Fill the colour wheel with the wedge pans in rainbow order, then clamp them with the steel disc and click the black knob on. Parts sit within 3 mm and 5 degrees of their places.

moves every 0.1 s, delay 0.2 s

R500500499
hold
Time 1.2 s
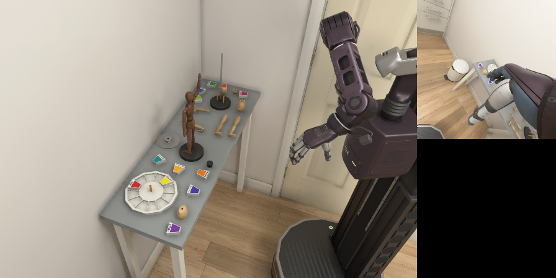C543 R575676414500600500401500489081t513490603i518589604m503590605r489590602l476588586e594612482

Ri501500500r500491501l500498501
Rm501500500r500464495l502480506
Ri502500500m502500500r502446473l505455497
Rr502456456l506448473
Rl504466460
hold
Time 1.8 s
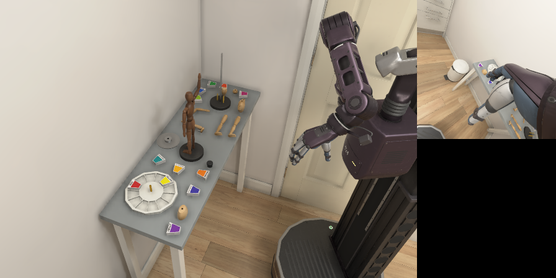C543 R575676414500600500401500489081t513490603i519589604m505590605r490544588l479555589e594612482

Rl500500487
Rr500500498l501500498
R501499500r500500498l500500498
R501495500e500495500
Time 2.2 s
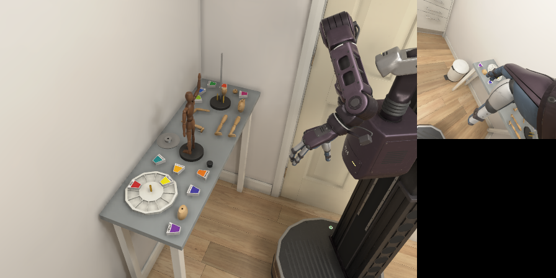C543 R575676414500600500401500489081t513489603i520589604m505590605r491533559l482532552e594612482

R500489499r500500498e500489500
R500483499e500482499
R500478499e500478500
R501473499r500500499e500475501
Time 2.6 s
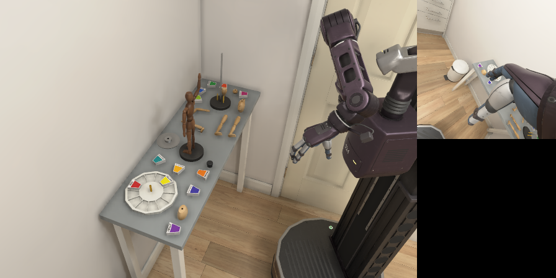C543 R575673414500600500401500489081t513489603i520589604m505590605r491533557l482532550e594609482

R501470499e501475501
R500473499e500476501
R500474499e500476501
R500476499e500476500
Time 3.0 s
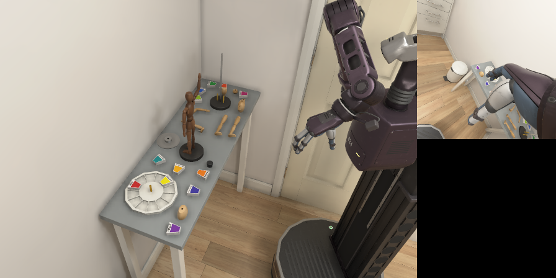C543 R575662414500600500401500489081t513489603i520589604m505590605r491533556l482532550e595599482

R500477499e500476500
R500477500e500476500
R500476500e500476500
R500476499e500476500
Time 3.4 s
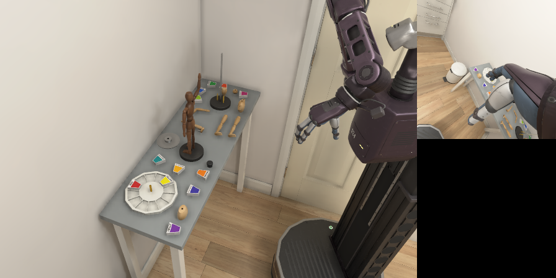C543 R575653414500600500401500489081t513489603i520589604m505590605r491533556l482532550e595590482

R501475499e500476500
R501477499e500476499
R501476499e500476500
R500476499e500476500
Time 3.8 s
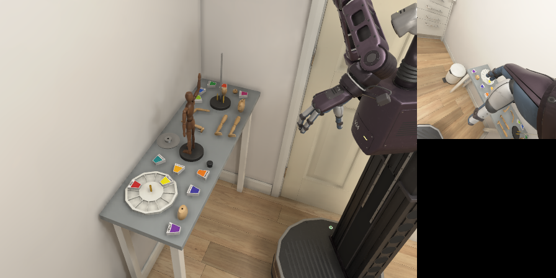C543 R575643414500600500401500489081t513489603i520589604m505590605r491533556l482532550e595581482

R500476499e500476500
R500477499e500476500
R500477499e500476500
R500478499e500477500
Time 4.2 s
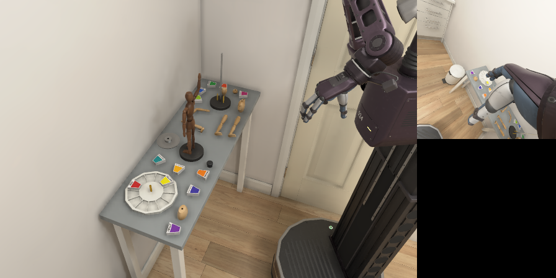C543 R575634414500600500401500489081t513489603i520589604m505590605r491533556l482532550e595571482

R500478500e500477500
R501479500e500477500
R501481499e499477499
R501487499e499482498
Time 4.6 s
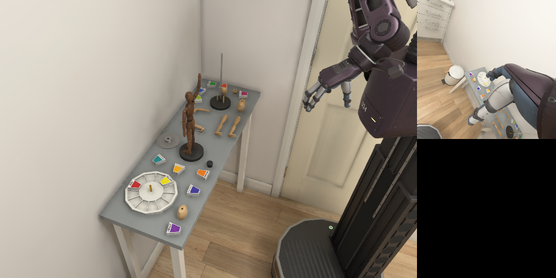C543 R575626414500600500401500489081t513489603i520589604m505590605r491533556l482532550e595562482

R500493499e499490499
hold
hold
hold
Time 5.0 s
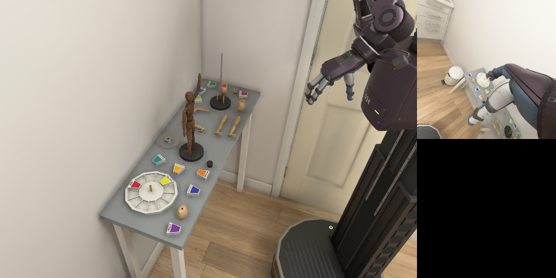C543 R575622414500600500401500489081t513489603i520589604m505590605r491533556l482532550e594558482

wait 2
B505501504
B513503509
B522506516
B530508522
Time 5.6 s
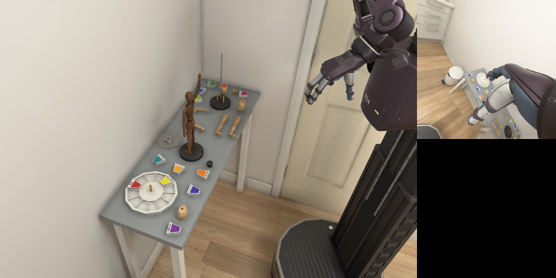C543 R575622413500600500401500488081t513489603i520589604m505590605r491533556l482532550e592558480

B538511528
B545512532
B551514537
B557516541
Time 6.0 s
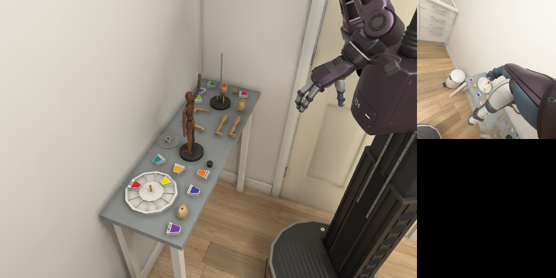C543 R564622403500600500402500482081t513489603i520589604m505590605r491533556l482532550e576558470

B561518545
B566520548
B568520550
B570521551
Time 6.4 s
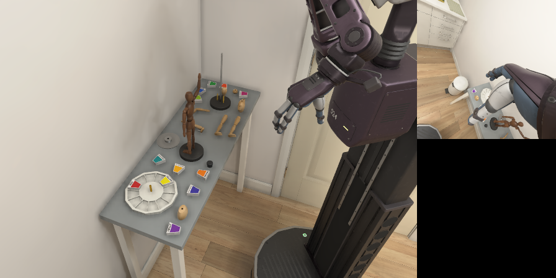C543 R548622384500600500405500470081t513489603i520589604m505590605r491533556l482532550e550558450

B570521551
B569521551
B567520550
B565519548
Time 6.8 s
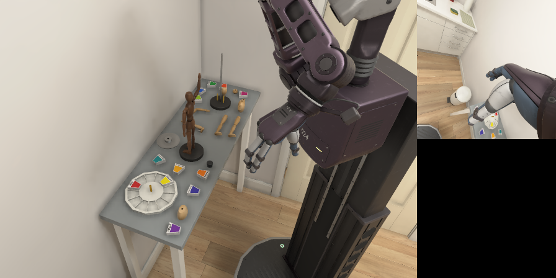C543 R531622356500600500410500457081t513489603i520589604m505590605r491533556l482532550e524558423

B562518545
B558517542
B552515538
B547513534
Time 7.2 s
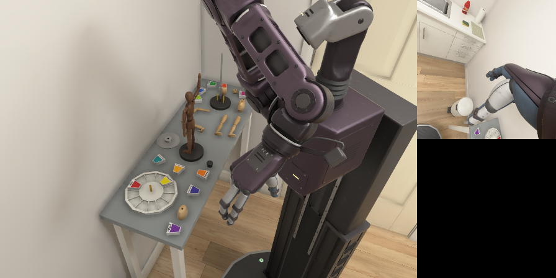C543 R519622330500600500417500445081t513489603i520589604m505590605r491533556l482532550e504558396

B539511529
B532508523
B524506518
B515504511
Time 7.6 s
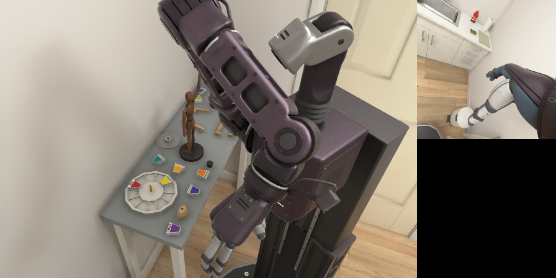C543 R513622310500600500422500437081t513489603i520589604m505590605r491533556l482532550e493558377

B507502505
hold
hold
hold
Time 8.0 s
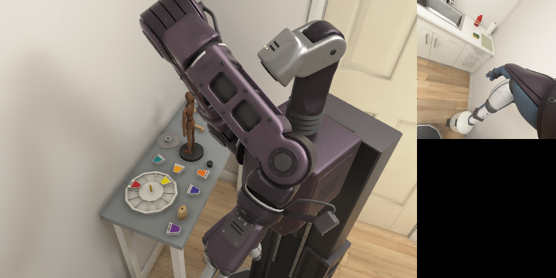C543 R512622304500600500424500435081t513489603i520589604m505590605r491533556l482532550e490558372

hold
hold
hold
hold
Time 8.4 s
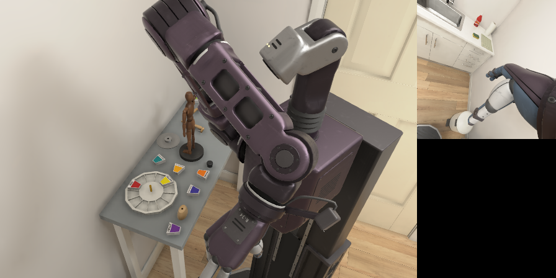C543 R512622305500600500424500435081t513489603i520589604m505590605r491533556l482532550e490558372

hold
R497509505500504500500t500510501i500487501m500489500
R491519509500509500500t500512501i500485501m500488500
R485532516500515500500t500513501i500487500m500488500
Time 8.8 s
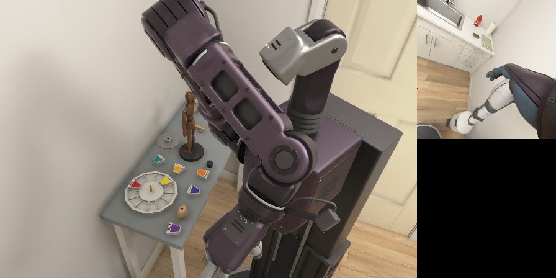C543 R512622305500600500424500435081t513490603i520589604m505589605r491533556l482532550e490558372

R481540521501520500500t500504500i500501500m500499500
R479548526501524500500t500515500i500494500m500493499r500501498l501501499e507502489
R478551529502527501500t500505500i500497500m500495500r500501499e510504482
R477553531502531501500e498513473
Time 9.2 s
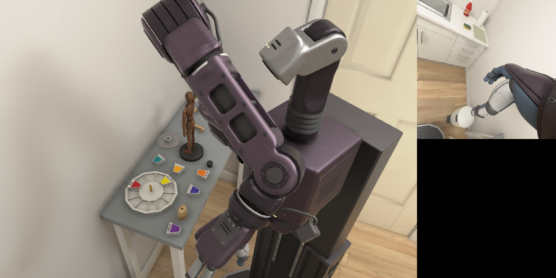C543 R506635312501600500412501453062t513502605i520576606m505578605r491533556l482532550e491558370

R477554533503534501500t501511499i500495500m500493500e476528463
R476556535503537500500t500498500i500501500m500499500l500499501e459543460
R477557536504539500500i500501500e457550463
R479555538504540500500e462550471
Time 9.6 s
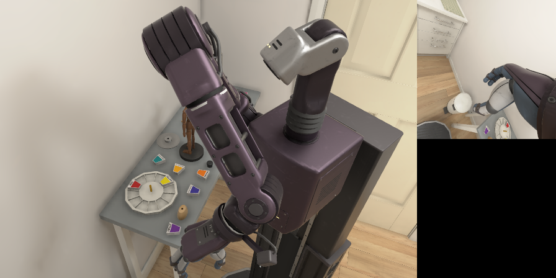C543 R497655324500600503400501492044t513513605i520570605m505570605r491534555l482533549e484568357

R482554541504540500500
R484553545503540500500e475540485
R484551546503540500500e474538493
R484549547503539500500e465543504
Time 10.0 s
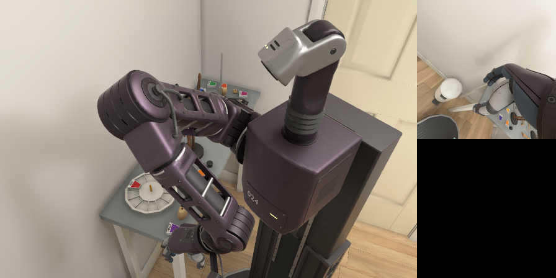C543 R489677339504600507410501544052t513507605i520572605m505571605r491534555l482532550e471585348

R485548548502539499500e451553522
R486547551501537499500e444558540
R487545554500536499500e449556553
R488543557500533500500e454556570
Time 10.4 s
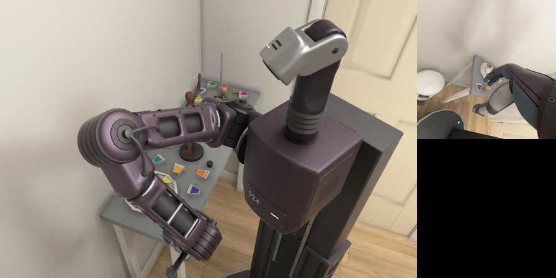C543 R483696357509599507444499583052t513507605i520572605m505572605r491534555l482532550e454605355

R490541558499531500500e463555586
R491538560498529501500
R491535561498527502500e491543603
R492532562499524503500e505535603
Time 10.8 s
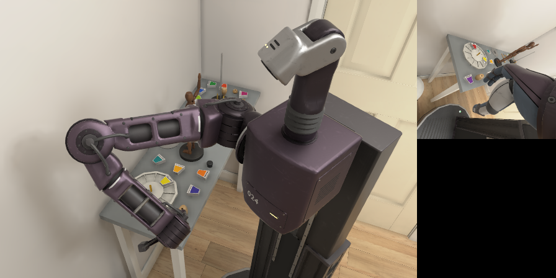C543 R478713379512599502485500599052t513507605i520572605m505572605r491534555l482532550e440625385

R493530563499521504500e517525597
R493526564500518505500e526516585
R493524566501515505500e532508578
R493521567502512506500e538505571
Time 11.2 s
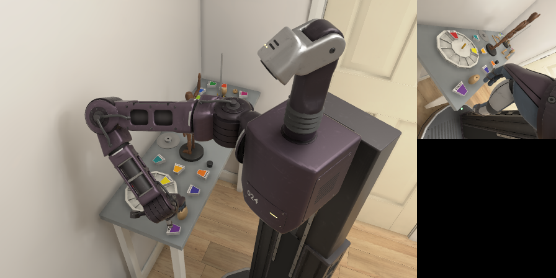C543 R474726403508600496516502599052t513507605i520572605m505572605r491534555l482532550e444636422

R494518567502510506500e541501562
R493515568503508506500e539496550
R493513568503506506500e531491537
R493512567504504506500
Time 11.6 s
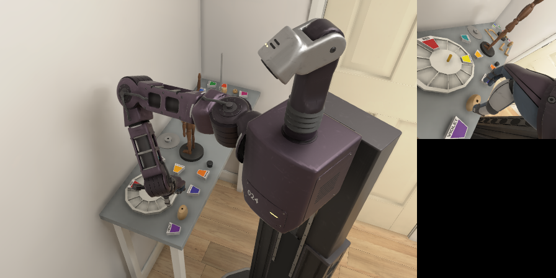C543 R471734429501600498531502595052t513507605i520572605m505572605r491534555l482532550e458637446

R493511563503503506500
R494508553503502505500
R496505542503501504500
R498502523
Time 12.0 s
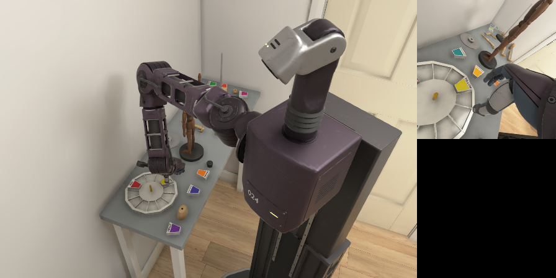C543 R467739455493600502536501593052t513507605i520572605m505572605r491534555l482532550e466633454

hold
hold
hold
hold
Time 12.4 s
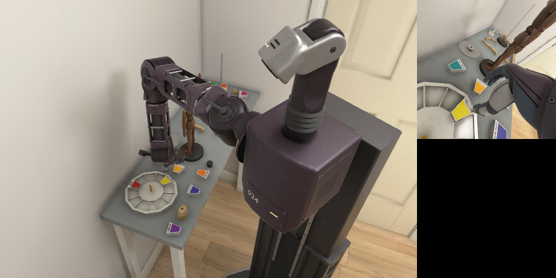C543 R466740463490599504537500593052t513507605i520572605m505572605r491534555l482532550e467633455

hold
R501500498
hold
hold
hold
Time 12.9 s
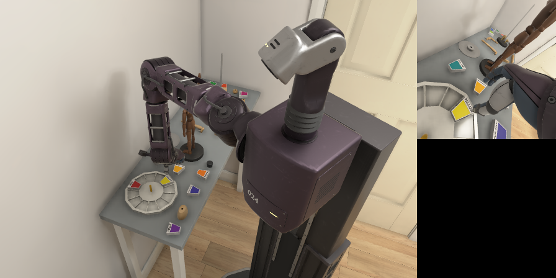C543 R466740463490599504537500593052t513507605i520572605m505572605r491534555l482532550e466633455

R501502501
R502505504
R504508509
R506510512
R508511515
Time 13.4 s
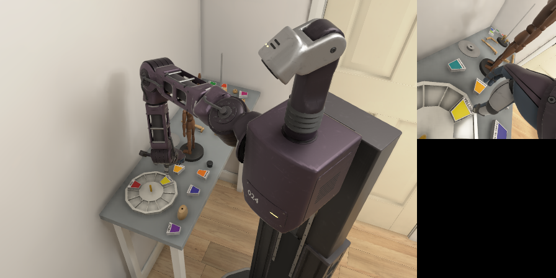C543 R467741464490599504537500593052t513507605i520572605m505572605r491534555l482532550e465634454

R508510517
R508507516
R507505512e503504500
R505502507
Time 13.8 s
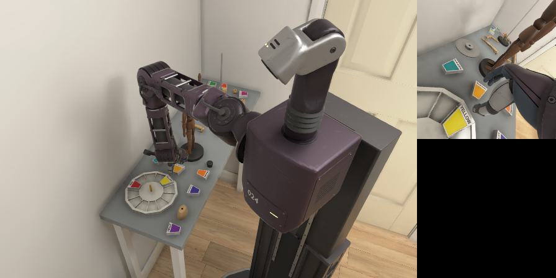C543 R469745470490599504537500593052t513507605i520572605m505572605r491534555l482532550e464637452

hold
hold
hold
hold
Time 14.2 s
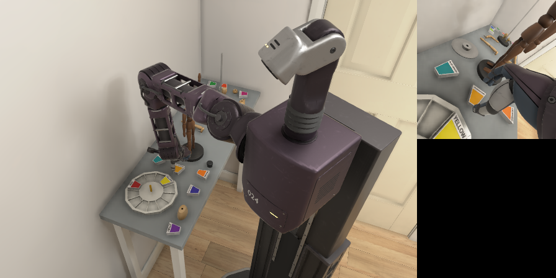C543 R471746473490599504537500593052t513507605i520572605m505572605r491534555l482532550e464637453

R500501499500501500500
R500504499
R500509499
R500514499
R500517500e498518493
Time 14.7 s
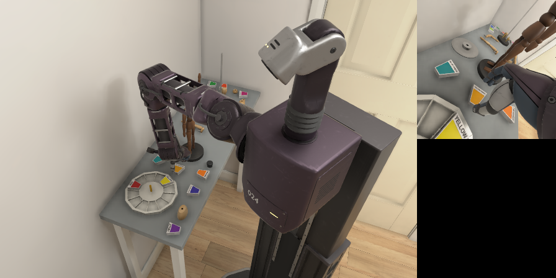C543 R471748473490599504538500593052t513507605i520572605m505572605r491534555l482532550e464639452

R500517499t500504500i500495500m500495500
R501512500
R500507498t500504500i500495500m500495500
Rt500504500i500495500m500495500
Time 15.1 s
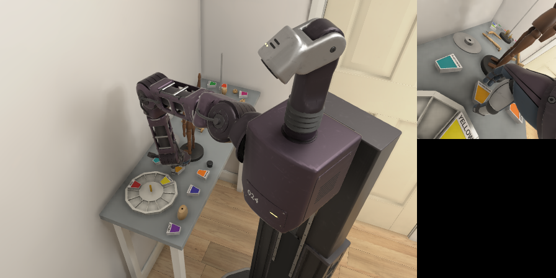C543 R471754474491599504538500593046t513509605i520568605m505568605r491534555l482532550e463645449

Rt500504500i500495500m500495500
Rt500504500i500495500m500495500
R500498499t500501500i500499500m500499500
R499487496501501499500t500508499i500497499m500497499l500501499
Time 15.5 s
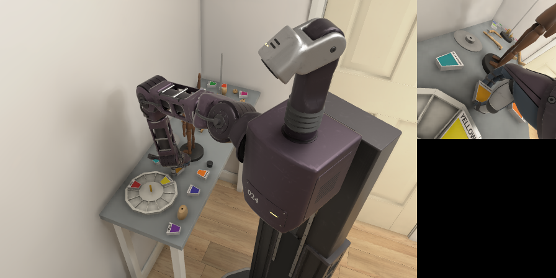C543 R471755473490599504538500593040t513512605i520564606m505564605r491534555l482532550e463646449

R497475493503502498500t501516497i499494499m500495498r500500497l501500498
R494472489503502497500t501519496i499492498m500492497
R492477486502501497500l501500498
R490483484501500497500t501518496i499489498m500490497r500500498l501500498
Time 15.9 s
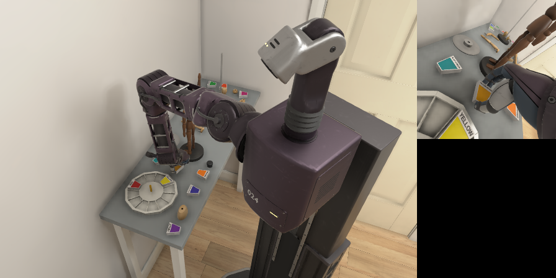C543 R469748471493599507539497592037t513514604i520564605m505564605r492534553l483533549e464640451

R489486485500500497500m500490498r500500498l500500498
R488491487r500500498l500500498
R488495489499499499500
R488499491498498499500t502519496r500500498l500500498
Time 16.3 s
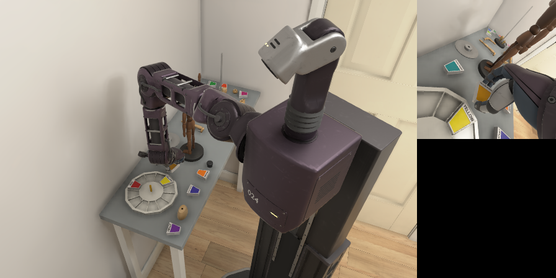C543 R465742466496600507539495592037t513513604i520563605m506563605r492534551l482533546e464636453

R488501492498498500500
R488503493
R489504494499498501500r500501498l500501499
R489505496499498502500
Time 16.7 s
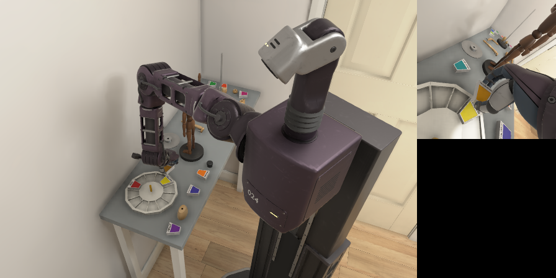C543 R461743463497600505537497593037t513513604i520563605m506563605r492534549l482533545e464636452

R490506496499498502500
R491507497499498502500
R492507497499498503500
R493506498500498503500r500501499l500501499
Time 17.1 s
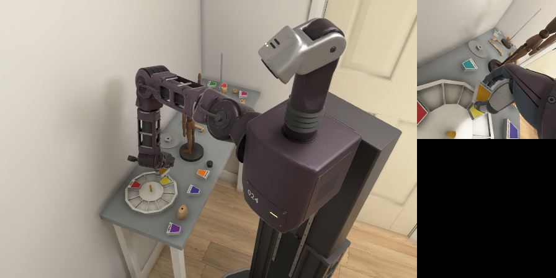C543 R457745462495600503535499594037t513513604i520563605m506563605r492535548l482534544e463638451

R494505498501499503500
R496505498
R497504499500499502500
hold
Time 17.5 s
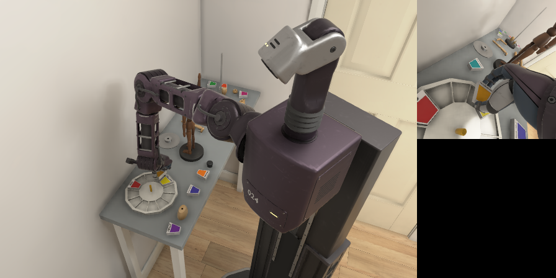C543 R454748461491600504533500594037t513513604i520563605m506563605r492535547l482535543e462640449

R500500500500500501500
R501499499
hold
hold
hold
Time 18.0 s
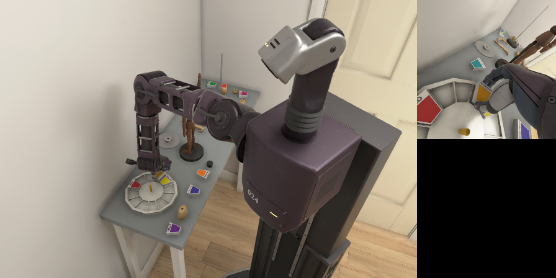C543 R453748462490599503533500594037t513513604i520563605m506563605r492536547l482535543e462641449

hold
R500499500
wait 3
R501500500
R502501500
R502504500
R501506500
R501509500
